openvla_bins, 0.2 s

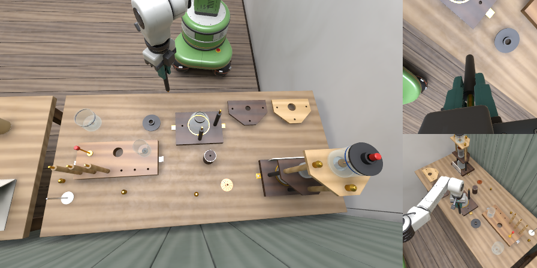R -132 -220 641, -6 31 95, -59 76 -28, 17. Base. Camera 1541, 7 -31 -95

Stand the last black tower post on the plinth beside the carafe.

137 150 139 129 118 100 0 128 128 128
